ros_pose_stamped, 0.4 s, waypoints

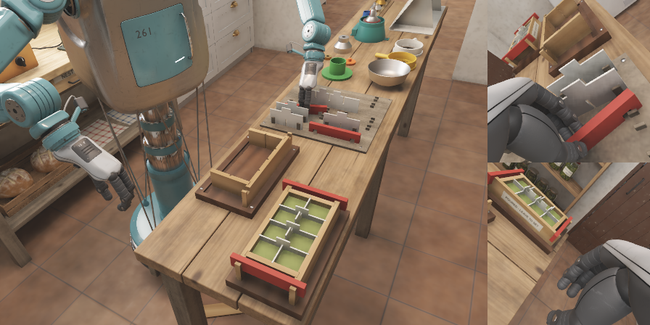R 504 -369 982, 0 0 -100, 96 29 0, 28, tips 15 25 125, 24 68 126, 6 68 125. L 409 321 839, 0 -1 -100, -56 83 -1, 9, tips 15 -33 124, 24 -57 125, 6 -57 125. Base. Camera 1071 -518 1479, -59 50 -63, 68 73 -6
right_pose: {position: {x: 0.5044, y: -0.3688, z: 0.9820}, orientation: {x: -0.596, y: -0.803, z: -0.001, w: 0.002}}
right_gripper: {position: 0.0277}
right_thumb: {thumb_x: 0.0153, thumb_y: 0.0254, thumb_z: 0.1247}
right_index: {index_x: 0.0239, index_y: 0.0679, index_z: 0.1256}
right_middle: {middle_x: 0.0063, middle_y: 0.0684, middle_z: 0.1252}
left_pose: {position: {x: 0.4088, y: 0.3210, z: 0.8395}, orientation: {x: 0.295, y: -0.955, z: 0.003, w: 0.000}}
left_gripper: {position: 0.0085}
left_thumb: {thumb_x: 0.0153, thumb_y: -0.0333, thumb_z: 0.1241}
left_index: {index_x: 0.0239, index_y: -0.0565, index_z: 0.1253}
left_middle: {middle_x: 0.0061, middle_y: -0.0570, middle_z: 0.1251}
base: {forward: 0.0000, left: 0.0000, turn_left: 0.000}

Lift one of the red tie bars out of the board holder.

right_pose: {position: {x: 0.5041, y: -0.3683, z: 0.9816}, orientation: {x: -0.596, y: -0.803, z: -0.001, w: 0.002}}
right_thumb: {thumb_x: 0.0154, thumb_y: 0.0255, thumb_z: 0.1248}
right_index: {index_x: 0.0238, index_y: 0.0672, index_z: 0.1248}
right_middle: {middle_x: 0.0063, middle_y: 0.0682, middle_z: 0.1259}
left_pose: {position: {x: 0.4085, y: 0.3210, z: 0.8610}, orientation: {x: 0.295, y: -0.955, z: -0.001, w: 0.001}}
left_gripper: {position: 0.0000}
left_thumb: {thumb_x: 0.0163, thumb_y: -0.0426, thumb_z: 0.1217}
left_index: {index_x: 0.0231, index_y: -0.0518, index_z: 0.1239}
left_middle: {middle_x: 0.0060, middle_y: -0.0530, middle_z: 0.1239}
base: {forward: 0.0001, left: 0.0001, turn_left: 0.000}
